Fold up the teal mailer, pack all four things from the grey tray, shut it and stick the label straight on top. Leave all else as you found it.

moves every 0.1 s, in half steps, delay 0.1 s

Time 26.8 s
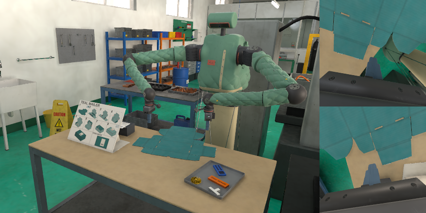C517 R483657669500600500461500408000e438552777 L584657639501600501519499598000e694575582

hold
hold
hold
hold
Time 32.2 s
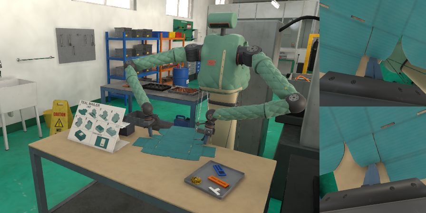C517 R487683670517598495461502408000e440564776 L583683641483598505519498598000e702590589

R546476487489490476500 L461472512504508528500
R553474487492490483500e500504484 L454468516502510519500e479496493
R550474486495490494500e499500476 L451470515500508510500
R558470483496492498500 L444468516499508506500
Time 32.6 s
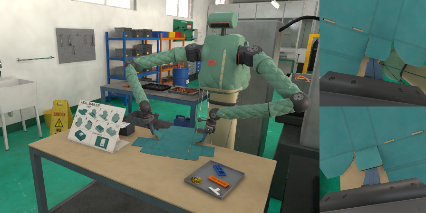C517 R492677669531595490467501406000e440563779 L578678643469595509525499597000e706589590

R564474481497494500500 L439472520
R570478479 L436478522
R575492479 L433494525498502501500
R574510481 L436512522e420520502
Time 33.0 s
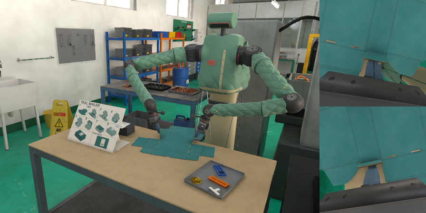C517 R504673665532594490471500404000e440564773 L566673646467594510528500596000e694590588

R562524485 L444526519
R549532487e510528451 L457532513
R532530493e509522460 L472530509
R519522495 L487522505
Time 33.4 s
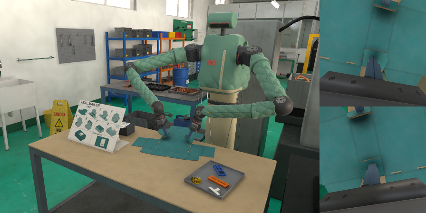C517 R516677661532594490471500404000e442569764 L554677650467594510529500596000e681595589

R512514499 L495516504
R506510501 L500510503
R501504502 L504504502
R489478506502500503500 L515474496499500496500
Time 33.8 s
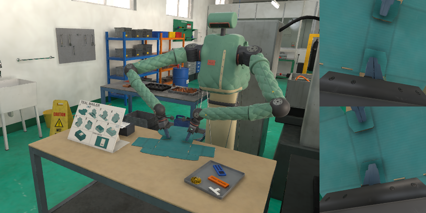C517 R519681660532594490471500404000e442571762 L551681651467594510529500596000e678598590

R475448510503500508500 L529446492498500491500
R447430513505502513500 L552430482497498487500
R426438519506504518500 L577440475495496484500e539444475
R406462520506502521500 L594462462495496481500e552444479
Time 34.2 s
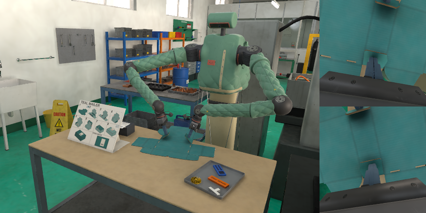C517 R513673662528596492471500404000e441566766 L557673649472596508529500596000e681592588

R394484514506500521500 L601484454495500481500e560452486
R389502501506498518500 L598502436495502481500e564456491
R391510487505496516500 L590510427495506484500e561458493
R392512475504494515500 L581514419496506485500
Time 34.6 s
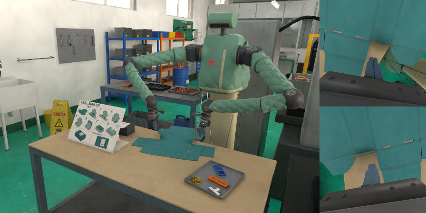C517 R492669664515599495470500405000e439559772 L576669639484599504528500596000e694582585

R392514472504492515500e499494470 L578516418495506487500
R395514473503492513500 L577514420495506487500
R398516473503492513500 L577518420496508488500
R416534477501494512500 L563534431497506490500
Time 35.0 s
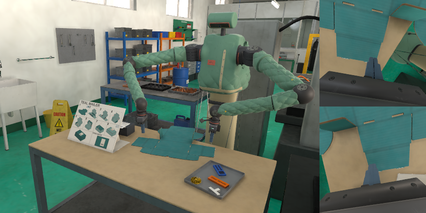C517 R470672659506600498475500403000e439557769 L591672623494600502532500595000e707574585

R442546477502496509500 L542546447497504492500
R469536486 L522538470
R491512495
hold
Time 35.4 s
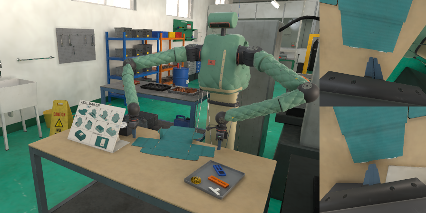C517 R456680654500600500478500402000e440561763 L601680611499600500535500594000e714573586

L502496503
hold
hold
R495512491 L492512496e475504494
